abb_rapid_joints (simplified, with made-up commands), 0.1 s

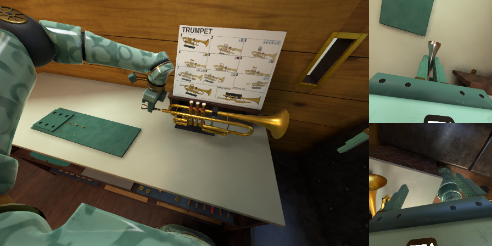R joints 90 79 -66 125 -130 133 -122, 361 -360 240, -1 0 -100, -87 -50 1, 110. L joints 117 32 -127 91 -114 97 -66, 526 275 141, -1 34 -94, 100 1 0, 12. Torso joints 331. Base. Head 15 48. Camera 145 20 525, 65 17 -74, 26 -97 0
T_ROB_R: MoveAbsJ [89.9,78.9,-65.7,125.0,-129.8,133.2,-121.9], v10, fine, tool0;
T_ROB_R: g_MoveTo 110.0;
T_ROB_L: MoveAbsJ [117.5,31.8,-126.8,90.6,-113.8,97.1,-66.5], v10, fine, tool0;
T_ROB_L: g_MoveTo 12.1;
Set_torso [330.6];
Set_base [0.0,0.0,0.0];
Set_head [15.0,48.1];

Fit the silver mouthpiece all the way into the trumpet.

T_ROB_L: MoveAbsJ [117.4,31.5,-126.7,91.1,-114.1,97.0,-65.4], v20, fine, tool0;
T_ROB_L: g_MoveTo 7.4;
Set_head [14.8,48.1];
